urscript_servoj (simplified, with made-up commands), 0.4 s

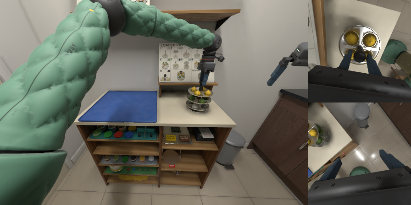R joints 139 69 -104 126 -76 99 -110, 571 -361 281, 33 -9 -94, -26 -97 0, 110. L joints 128 6 -121 77 134 -78 156, 819 -131 192, 0 0 -100, -98 -18 0, 41. Torso joints 453. Base. Camera 149 16 398, 85 21 -49, 23 -97 -1
right: servoj([2.4250, 1.2010, -1.8073, 2.2027, -1.3310, 1.7354, -1.9114])
right: rq_move(0)
left: servoj([2.2403, 0.1020, -2.1136, 1.3440, 2.3313, -1.3561, 2.7232])
left: rq_move(160)
set_torso([0.453])
set_base([0.000, 0.000, 0.0000])

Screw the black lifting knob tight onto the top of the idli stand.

left: servoj([2.2392, 0.1026, -2.1127, 1.3447, 2.3317, -1.3576, 2.7216])
left: rq_move(244)
set_base([0.000, 0.000, 0.0003])
